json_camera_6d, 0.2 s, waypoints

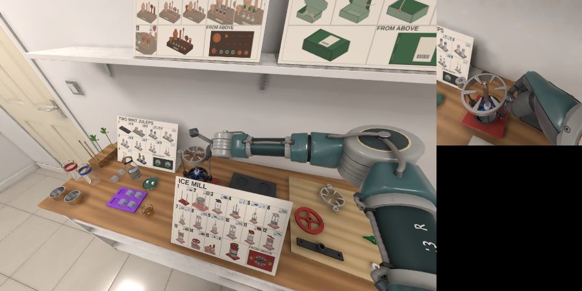R -49 49 645, -40 63 67, 23 -64 74, 0, tips 15 36 124, 16 56 125, 6 45 62, -10 43 56, -22 42 51. Base. Head 14 40. Camera 714, 0 -76 -65
{"arm": {"position": [-0.049, 0.049, 0.645], "rotation": [-0.885, -0.453, -0.108, 0.235, -0.635, 0.736], "gripper": 0.000, "thumb": [0.015, 0.036, 0.124], "index": [0.016, 0.056, 0.125], "middle": [0.006, 0.045, 0.062], "ring": [-0.010, 0.043, 0.056], "little": [-0.022, 0.042, 0.051]}, "base": [0.000, 0.000, 0.000], "head": [0.250, 0.701]}

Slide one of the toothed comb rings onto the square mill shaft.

{"arm": {"position": [-0.049, 0.076, 0.669], "rotation": [-0.884, -0.455, -0.110, 0.236, -0.635, 0.736], "gripper": 0.000, "thumb": [0.021, 0.068, 0.108], "index": [0.023, 0.026, 0.108], "middle": [0.006, 0.045, 0.062], "ring": [-0.010, 0.043, 0.055], "little": [-0.021, 0.042, 0.051]}, "base": [0.000, 0.000, 0.000], "head": [0.250, 0.701]}
